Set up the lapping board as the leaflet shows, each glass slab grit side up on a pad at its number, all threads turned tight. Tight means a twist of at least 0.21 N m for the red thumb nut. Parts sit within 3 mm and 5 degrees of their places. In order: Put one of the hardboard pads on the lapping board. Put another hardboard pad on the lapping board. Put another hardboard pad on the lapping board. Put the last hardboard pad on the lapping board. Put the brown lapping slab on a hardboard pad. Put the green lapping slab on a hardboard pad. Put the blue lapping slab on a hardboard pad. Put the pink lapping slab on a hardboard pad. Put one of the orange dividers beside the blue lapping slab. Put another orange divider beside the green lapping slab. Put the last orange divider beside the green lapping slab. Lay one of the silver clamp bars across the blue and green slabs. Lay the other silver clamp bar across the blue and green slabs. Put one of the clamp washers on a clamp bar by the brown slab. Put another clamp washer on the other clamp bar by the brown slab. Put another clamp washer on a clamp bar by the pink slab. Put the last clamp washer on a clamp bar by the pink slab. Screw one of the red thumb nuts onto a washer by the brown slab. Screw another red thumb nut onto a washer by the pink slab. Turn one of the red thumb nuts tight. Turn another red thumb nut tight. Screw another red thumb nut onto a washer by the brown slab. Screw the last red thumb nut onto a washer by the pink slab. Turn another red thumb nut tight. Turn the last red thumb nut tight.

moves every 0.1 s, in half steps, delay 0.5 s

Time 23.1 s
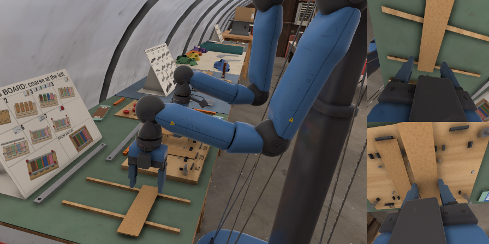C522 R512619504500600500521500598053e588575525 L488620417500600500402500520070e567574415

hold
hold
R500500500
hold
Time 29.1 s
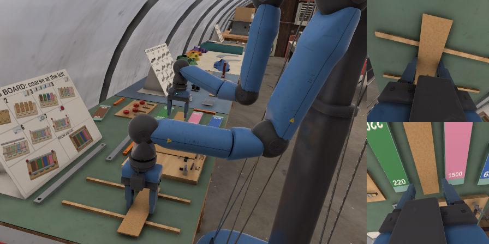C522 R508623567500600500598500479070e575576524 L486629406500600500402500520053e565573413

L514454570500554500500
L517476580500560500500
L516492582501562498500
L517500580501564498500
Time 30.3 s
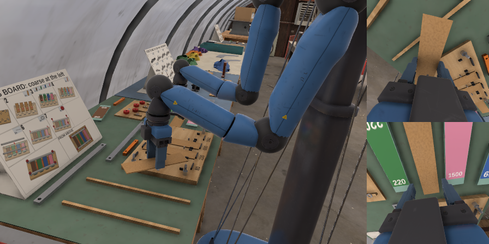C522 R508623567500600500598500479070e575576524 L493612442500600499463501593053e567574421

L510534544502534501500
L505534524500518500500
L502526508500506500500
L500520500
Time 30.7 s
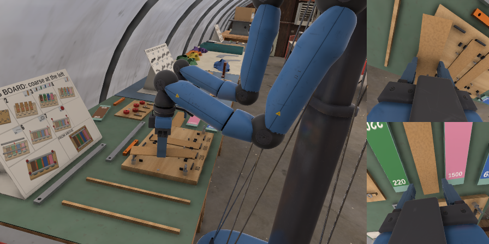C522 R508623567500600500598500479070e575576524 L496613460500600499508501600053e566573426

L500516500
L500514500
L500512500
L501508498
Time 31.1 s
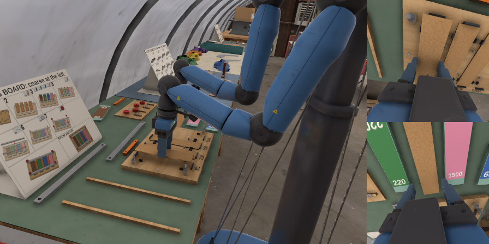C522 R508623567500600500598500479070e575576524 L498620466500600499525501597053e566573427

hold
hold
hold
hold
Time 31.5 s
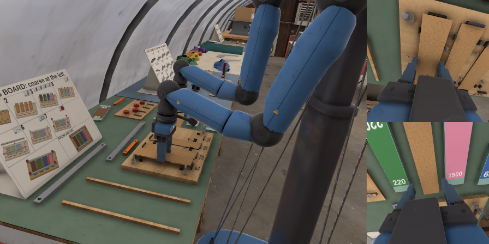C522 R508623567500600500598500479070e575576524 L498623466500600500525500597053e567573427

L500500500
L500504500
L500508500
L500510500
L500510500
L500508500
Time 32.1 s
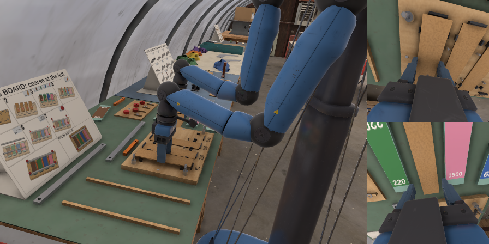C522 R508623567500600500598500479070e575576524 L498624466500600500525500597053e567573427

L500508500
L500506500
L501504498
hold
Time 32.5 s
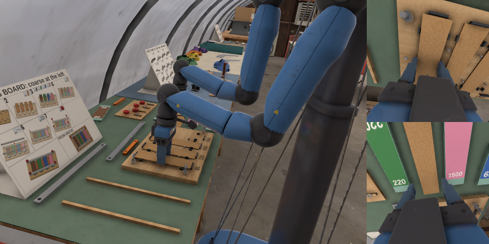C522 R508623567500600500598500479070e575576524 L498626466500600500525500597053e567573427

hold
L500500500
hold
hold
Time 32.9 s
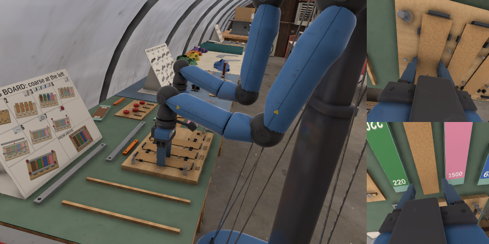C522 R508623567500600500598500479070e575576524 L498627466500600500525500597053e567573427

hold
L500500500500500500513
hold
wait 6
R503502511 L500486500
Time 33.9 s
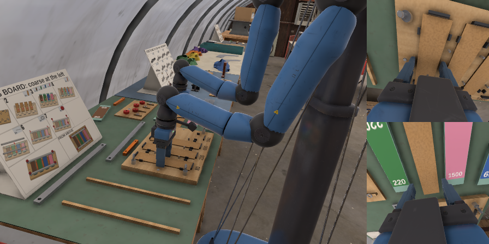C522 R508623567500600500598500479070e575576524 L497627466500600500525500597066e567573427

R508504523 L502470497
R512508541 L503446486500496500500
R515514552 L504430468500490500500
R512526541500498500500 L507440433500480500500
R506534522 L513462398500470500500
R502528508 L515482378500464500500
R500514500 L516496372500462500500
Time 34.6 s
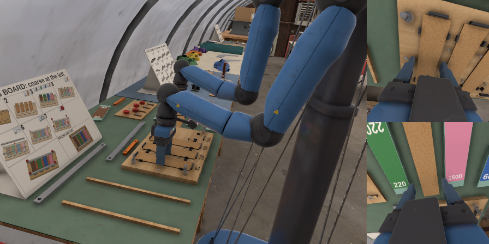C522 R509624570500600500598500479070e574576525 L498623465500600500524500597066e567573426

R501506498 L516500372500462500500
R500504500500500500460 L516500376499462502500
R500502500500500500460 L515502387497466501500
R500500500500500500460 L513502402497472501500
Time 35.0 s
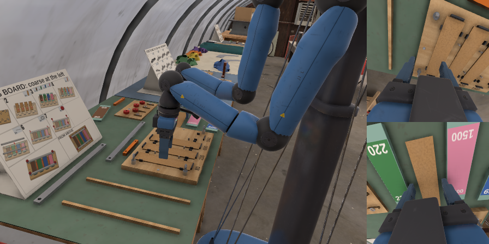C522 R511630578500600500598500480070e572576527 L500611449499600500507500600066e573575420

L509500430497480501500
R500500500500500500460 L505500457498486499500
R500500500500500500490 L503500479
R500500500500500500490
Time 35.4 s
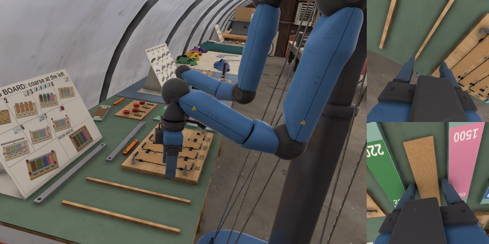C522 R511632578500600500598500480070e573576527 L503611421499600501479499598066e581576415

R500500500500500500490
hold
hold
hold
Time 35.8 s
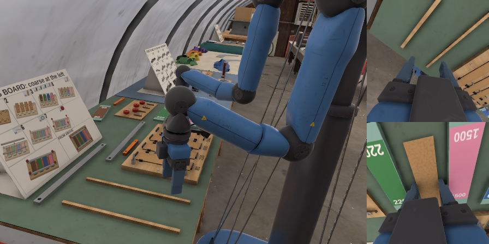C522 R511632578500600500598500480053e573576527 L505611408499600500466499594066e582576415

hold
R500486500
R501466498 L500500500
R501440489500492500500
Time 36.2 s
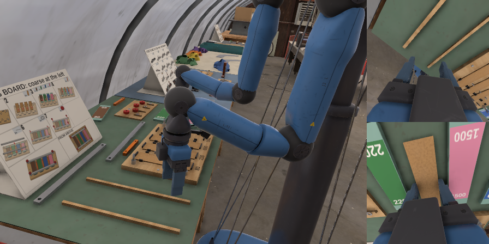C522 R511632578500600500598500480053e573576527 L505611408499600500466500594066e582576415

R500422475500480500500
R500430450500460500500
R503448429500442500500
R503470420498434499500
R502490419498432499500
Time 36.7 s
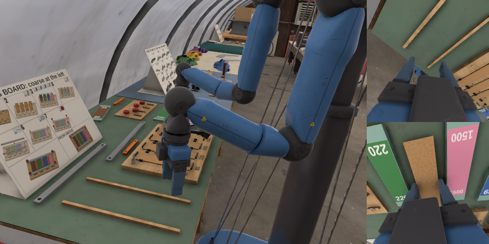C522 R511624577500600500598500482053e573576527 L505611408499600500466500594066e582576415

R500498418498432499500
R500500418500434500500
R502500419500434500500
R502500419497432501500
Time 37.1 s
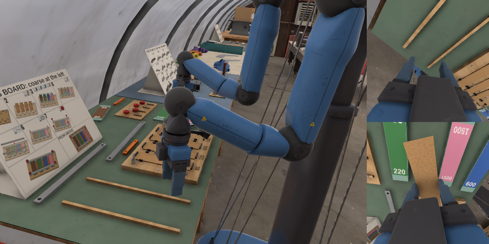C522 R512613563500600500598500521053e577576523 L505611408499600500466500594066e582576415

R502500419497432501500
R503504420498436499500
R500518429500444500500
R501532445500454500500
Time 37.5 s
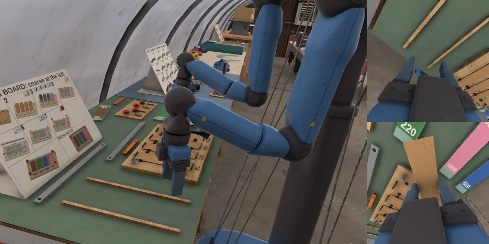C522 R512612545500600501576499565053e585576520 L505611408499600500466500594066e582576415

R501536466497472501500
R499530486497488501500
R499524497
R500520500
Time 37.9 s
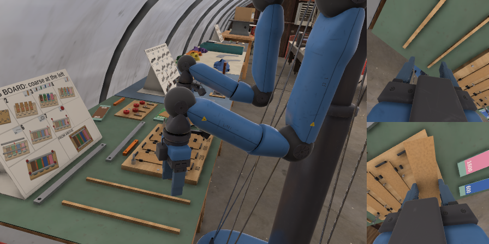C522 R512614529500600501537499593053e589575522 L505611408499600500466500594066e582576415

R500516500
R501514498
hold
R502502501
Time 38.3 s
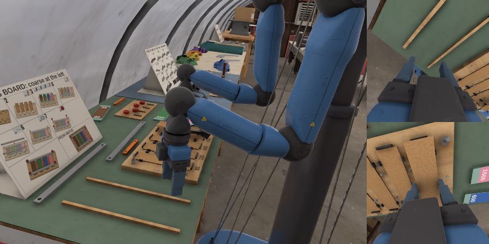C522 R512621524500600500525500597053e591575522 L505611408499600500466500594066e582576415

hold
hold
hold
R500500500
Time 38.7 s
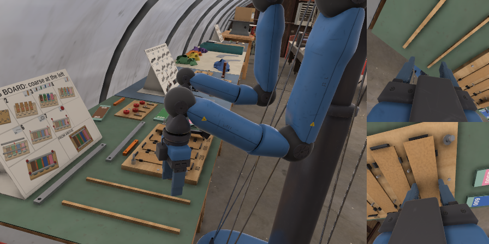C522 R512624524500600500525500597053e592575522 L505611408499600500466500594066e582576415

R500504500
R500508500
R502510501
R500510500
R500508500
R500506500
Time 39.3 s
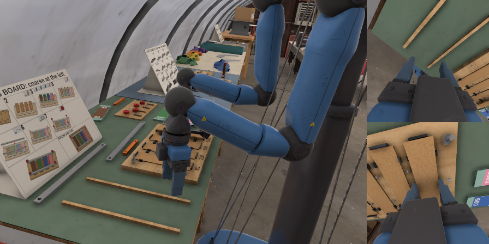C522 R512624524500600500525500597053e592575522 L505611408499600500466500594066e582576415

R500506500
R500504500
R500502500
R500502500500500500500
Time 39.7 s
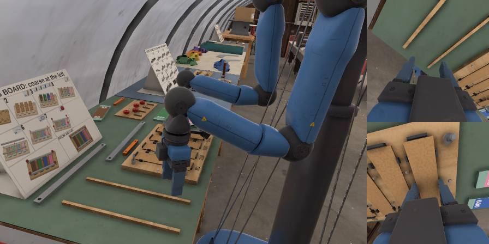C522 R512626524500600500525500597053e592575522 L505611408499600500466500594066e582576415

hold
hold
R500502500500500500513
hold
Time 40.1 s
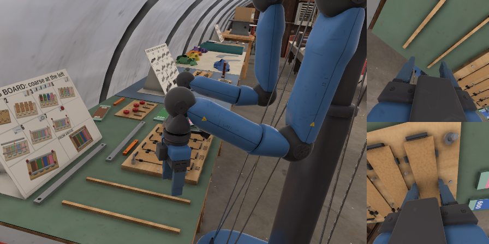C522 R512627524500600500525500597053e592575522 L505611408499600500466500594066e582576415

hold
hold
hold
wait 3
R500488500500500504500
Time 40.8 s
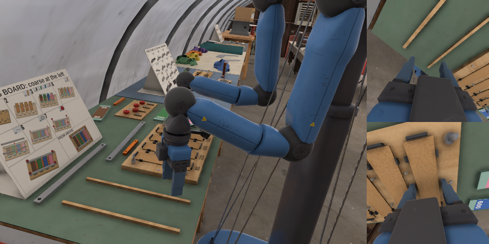C522 R512627524500600500525500597066e592575522 L505611408499600500466500594066e582576415

R497468501500500509500
R491440504500504512500
R480418507500510512504
R455410519500522509500
R429416534499536506500
R404442545497548505500
R389470551496556503500
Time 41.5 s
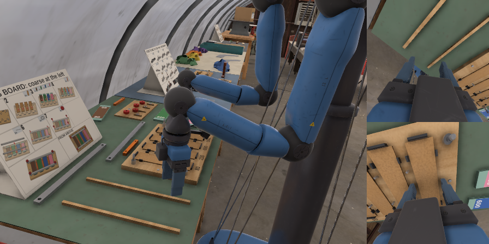C522 R512623524496600500525501597066e594575522 L505611408499600500466500594066e582576415

R385488555494558499500
R387496556495560497500
R387498556495560497500
R386498553496560495500
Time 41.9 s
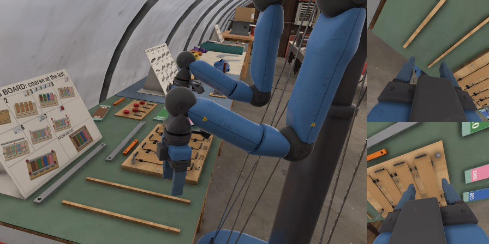C522 R500604530489599501545504589070e577576523 L505611408499600500466500594066e582576415

R386498553496560495500
R388500552497560494500
R398500548497554494500
R413498541497546496500 L500500500
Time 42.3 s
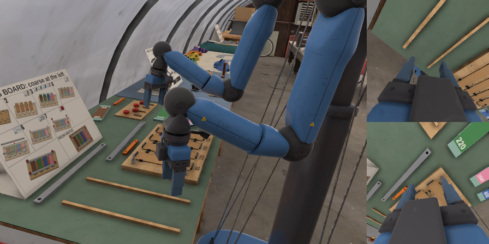C522 R475602542491600502579506561070e550572528 L505611408499600500466500594066e582576415

R438498530499534497500
R463500516498520499500
R484500507500508500500
R497500501
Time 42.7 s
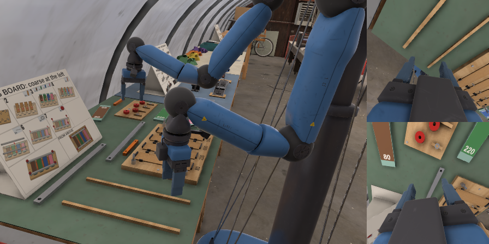C522 R451602553497600501598502520070e525558535 L505611408499600500466500594066e582576415

hold
hold
R500502500 L500500500
R500510500e500510500 L500510500e502510501
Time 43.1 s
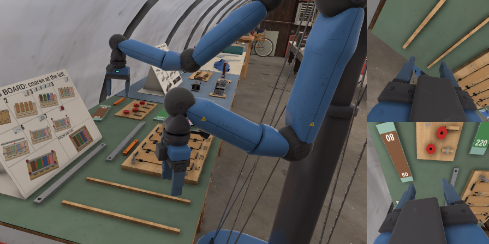C522 R439602559500600500600500498070e515549539 L505611408499600500466500594066e582576415

R500526500e500526500 L500526500e502526501
R500540500e500538500 L500540500e503538499
R500548500e500542500 L500548500e504542500
R500548500e502542501 L500548500e504542500
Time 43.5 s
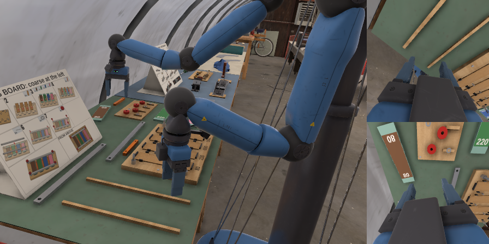C522 R439602559500600500600500498070e516549539 L505611408499600500466500594066e582576415

R500542500e500542500 L500542500e503540499
R500528500e500540500 L500530500e498540499
R500512500e500526500 Le498526499
hold
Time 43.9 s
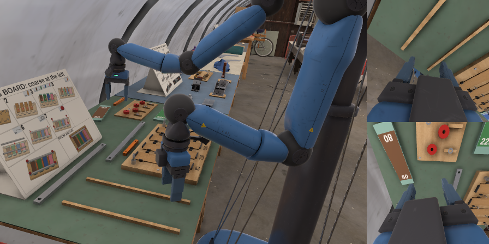C522 R439609559500600500600500498070e516557539 L505618408499600500466500594066e582583415

hold
hold
hold
hold
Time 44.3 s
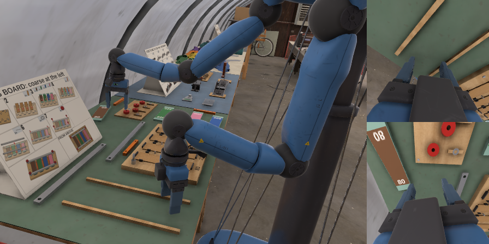C522 R439617559500600500600500498070e516565539 L505626408499600500466500594066e582591415

B504499500
B512496501
B520493501
L495502502500500500500 B525492501
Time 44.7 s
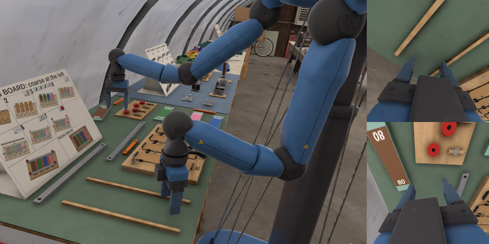C522 R438617559500600500600500498070e516564539 L505626408499600500466500594066e582591415

B528491501
B530490502
B528490502
B524492501
B518494501
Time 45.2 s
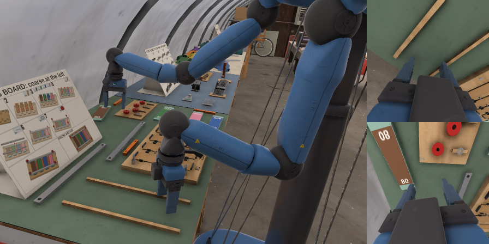C522 R433616560500600500600500498070e508564540 L499626409498600500465500594066e574591416

B511497501
hold
hold
hold
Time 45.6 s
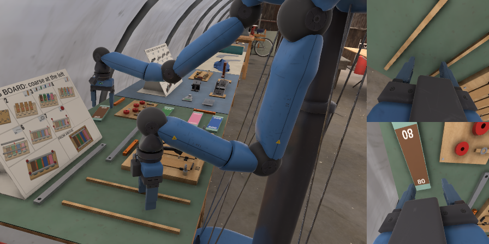C522 R418617563500600500600500499070e495564543 L486626412499600500465500594066e562591419

hold
hold
hold
hold
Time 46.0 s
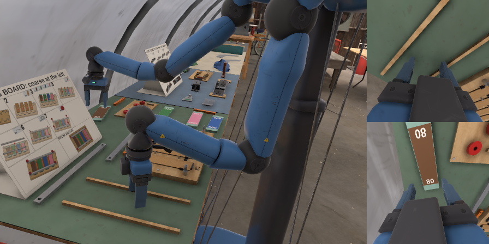C522 R414617563500600500600500499070e492564543 L482626412499600500465500594066e559591420

hold
hold
R503508499
R503520499
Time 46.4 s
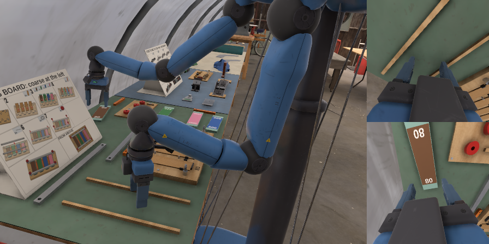C522 R415617563500600500600500499070e492564543 L482626412499600500465500594066e559591420

R503524499
R503520499
R503512499
hold
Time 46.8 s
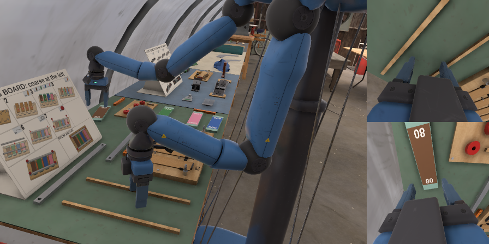C522 R415617563500600500600500499070e492564543 L483626412499600500465500594066e559591420

hold
hold
hold
R500502512
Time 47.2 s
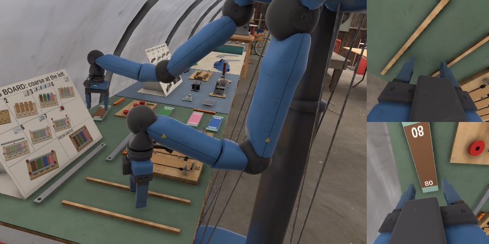C522 R415622563500600500600500499070e493565543 L482626412499600500465500594066e559591420

R502504526
R501508548
R502516563
R502530549500498500500
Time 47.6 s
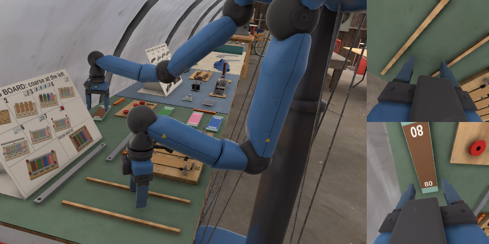C522 R415622563500600500600500499070e493565543 L482626412499600500465500594066e559591420

R502540526
R500534509
R499520502
hold
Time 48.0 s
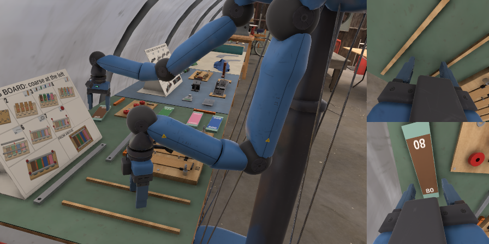C522 R416624572500600500600500499070e492563548 L482626412499600500465500594066e559591420

R500500500
R500500500499500502460
R500500500499500502460
R500500500500500500460
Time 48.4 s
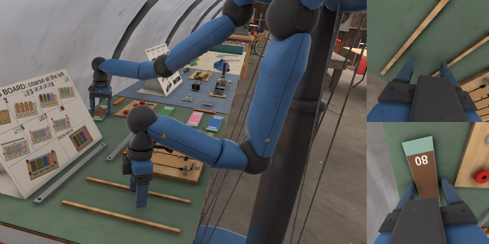C522 R416631576500600500600500500070e490561550 L482626412499600500465500594066e559591420

hold
hold
R502500501500500500460
R502500501500500500490
